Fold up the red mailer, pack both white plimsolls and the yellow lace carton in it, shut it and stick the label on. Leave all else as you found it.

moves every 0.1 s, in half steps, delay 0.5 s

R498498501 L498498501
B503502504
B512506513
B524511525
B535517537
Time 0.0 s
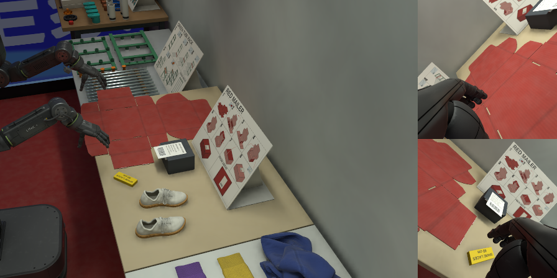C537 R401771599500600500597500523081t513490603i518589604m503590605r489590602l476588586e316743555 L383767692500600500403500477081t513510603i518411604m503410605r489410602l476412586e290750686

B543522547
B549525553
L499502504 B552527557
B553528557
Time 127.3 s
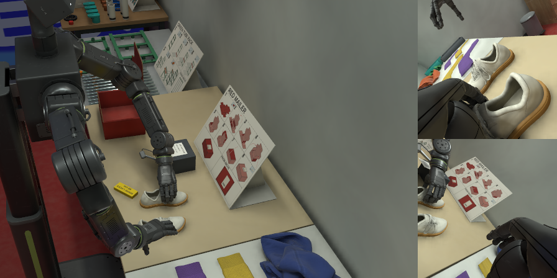C537 R471767482521595523563469571080t513493604i517586605m503586605r490586602l477585587e437661439 L469803565503599486481514597041t513489604i517438605m503433605r489432602l477438592e428722644

L419400555498456501500
L405428576498454501500
L399448593500454500500
L404468606500454500500
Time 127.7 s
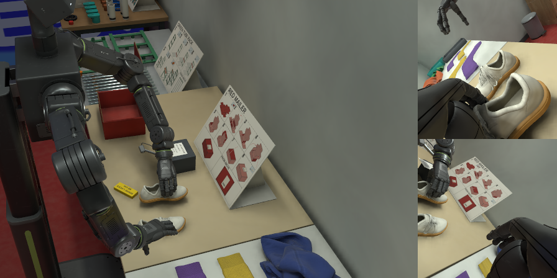C537 R472767482521595523563469571080t513493604i517586605m503586605r490586602l477585587e437661439 L468791566504599487477513596039t513489605i517439605m503435605r490434602l477440592e429713652

L413478618500456500500
L425488627500456500500
L431494633501456502500
L436498636501456502500
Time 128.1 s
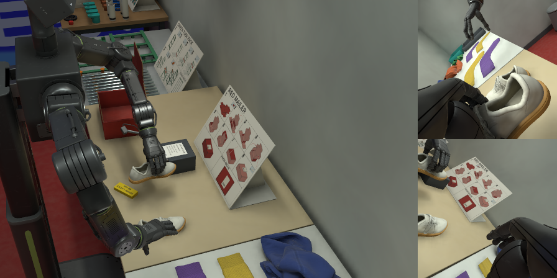C537 R471766482521595523563469571080t513493604i517586605m503586605r490586602l477585587e437661439 L454774576507599488453514587039t513488605i517439605m503435605r490434602l477440592e406715669

L438498637501456502500
L440498636501456502500
L440496634503456501500
L440496634503456501500
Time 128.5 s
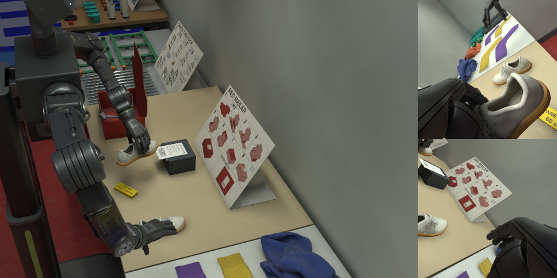C537 R471766482521595523563469571080t513493604i517586605m503586605r490586602l477585587e437661439 L440770598511599490430515570039t513488605i517439605m503435605r490434602l477440592e377707680

L440496634500456500500
L442496634500458500500e453412485
L442496634500456500500
L447500636500456500500
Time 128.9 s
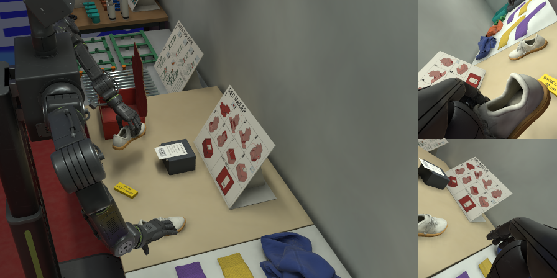C537 R471766482521595523563469571080t513493604i517586605m503586605r490586602l477585587e437661439 L431770619512599492415515551039t513488605i517439605m503435605r490434602l477440592e361693683

L453504637500456500500
L471512639500456500500
L490520642500454500500
L513530641500454500500
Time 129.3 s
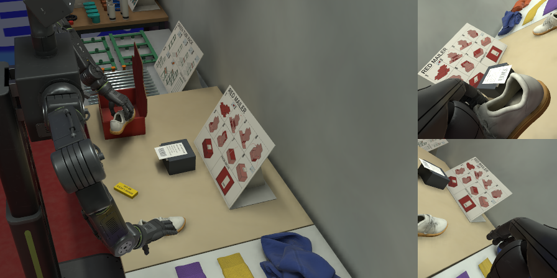C537 R471766482521595523563469571080t513493604i517586605m503586605r490586602l477585587e437661439 L420769644514599496405514526039t513488605i517439605m503435605r490434602l477440592e351674682

L527536632502456499500
L525526593502470499500
L514512546502484499500
hold
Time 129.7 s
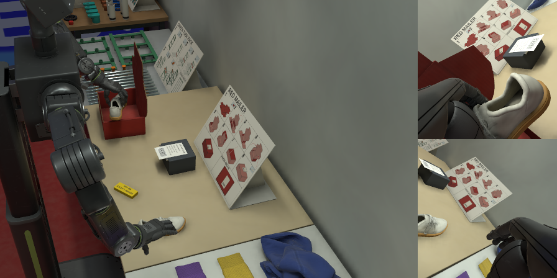C537 R471766482521595523563469571080t513493604i517586605m503586605r490586602l477585587e437661439 L412770672514599500401514496039t513488605i517439605m503435605r490434602l477440592e343668679

hold
Lt500471492m501508498r499503500
hold
L500500500
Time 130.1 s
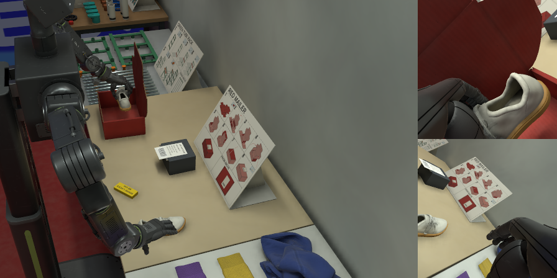C537 R471766482521595523563469571080t513493604i517586605m503586605r490586602l477585587e437661439 L415775692513599503404514474039t513488605i517439605m503435605r490434602l477440592e347673681

L504518501
L516556503
L520590502
L515612501
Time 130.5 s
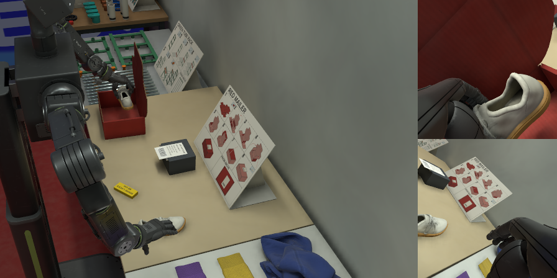C537 R471766482521595523563469571080t513493604i517586605m503586605r490586602l477585587e437661439 L416776693514599504405514472039t513488605i517439605m503435605r490434602l477440592e347674681

L506608500
L500588500
L497558499
hold
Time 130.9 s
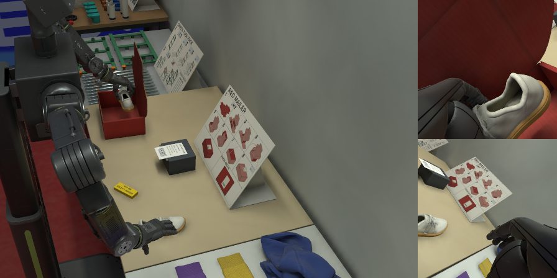C537 R471766482521595523563469571080t513493604i517586605m503586605r490586602l477585587e437661439 L418782694514599504405514472039t513488604i517439605m504435605r489433602l477440592e353681683

L497508499
hold
hold
hold
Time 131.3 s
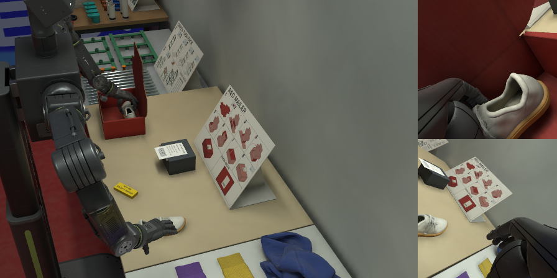C537 R471766482521595523563469571080t513493604i517586605m503586605r490586602l477585587e437661439 L420800694514599503405514472039t512488604i517439605m504435605r489433602l477440592e361693683

Lt500483497i500510498m500504499r500502500
L497492499t500498500i500501500m500501500r500501500
L496468499t500501500i500499500m500499500r500499500l500499500
L493440498t500501500i500498500m500498500r500498500l500498500
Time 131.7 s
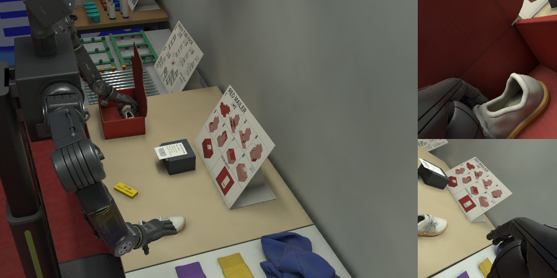C537 R471766482521595523563469571080t513493604i517586605m503586605r490586602l477585587e437661439 L419802694514599504405514472039t512488604i517439605m504435605r489433602l477440592e362694683

L492422496t500501500i500498500m500497500r500497500l500497500
L490414495500502500500t500503500i500494500m500496500r500495500l500494500
L479400492500512500500t500507500i500489500m500491500r500491500l500485500
L466390486499524498500t500511500i500485500m500486500r501487500l500483498
L446418461499532498500t500514500i500483500m500483500r501485500l500483495e435428474
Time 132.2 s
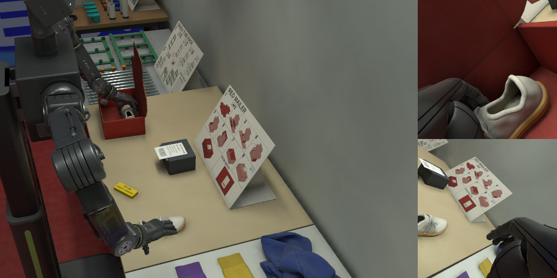C537 R471766482521595523563469571080t513493604i517586605m503586605r490586602l477585587e437661439 L419799694513599504405514472041t512490604i517438606m504434605r489433602l477440592e361693683

L433458429498534501500t500511500i500489500r501491500l501491496e453448477
L458490394498534501500i500494499m500495500r500495500l500494497
L493504372498534501500r500499500
L524510364497534499500m500501500
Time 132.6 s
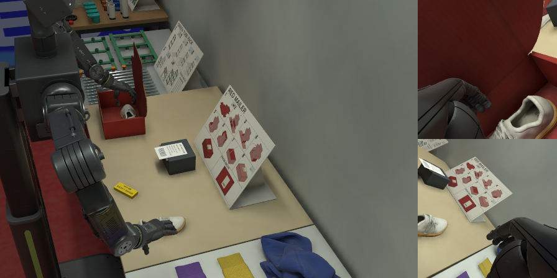C537 R471766482521595523563469571080t513493604i517586605m503586605r490586602l477585587e437661439 L416782693514599504404514476053t512494605i517429606m504427605r489426602l476428592e353681683

L538512362497534499500
L542512361497534499500
L542510361498534501500
L543508363498534501500
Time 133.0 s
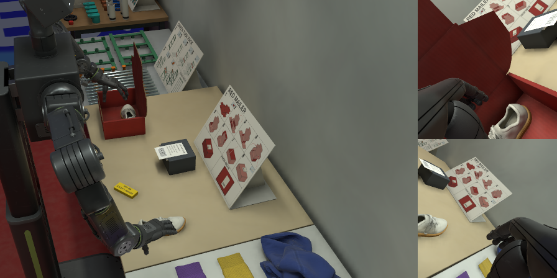C537 R471766482521595523563469571080t513493604i517586605m503586605r490586602l477585587e437661439 L408775677514599501401514499080t512507604i517415605m504413605r490414602l477417588e343670679

L543508363497536499500
L543508363499536498500
L541508365499534498500
L541508365500534500500e584584499
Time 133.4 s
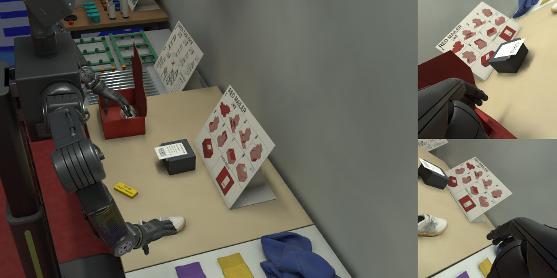C537 R471766482521595523563469571080t513493604i517586605m503586605r490586602l477585587e437661439 L415777652515599497403515519080t512507604i517415605m504414605r490414602l477417588e349677682

L541508365500534500500e599582494
L541508365500534500500e613580485
L539508366499534498500e619578473
L542508367499534498500
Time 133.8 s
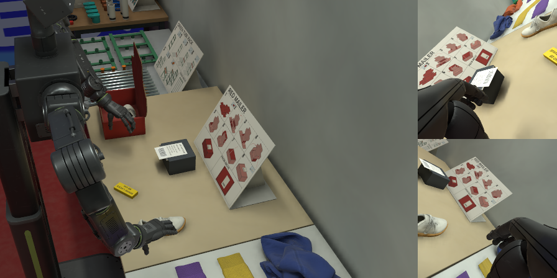C537 R471766482521595523563469571080t513493604i517586605m503586605r490586602l477585587e437661439 L423778627514599493409515539080t512507604i517415605m504414605r490414602l477417588e359690683

L542508367497534499500
R498498501 L546508368498534501500
L551506370497534499500e640540424
L558506372499534498500
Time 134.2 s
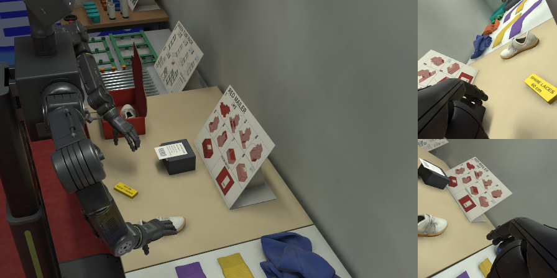C537 R471766482521595523563469571080t513493604i517586605m503586605r490586602l477585587e437661439 L431780603512599491420515557080t512507604i517415605m504414605r490414602l477417588e379705681

L564508377499534498500
L569506380499534498500
L574506382497532499500e626476389
L576506383497532499500e621460378
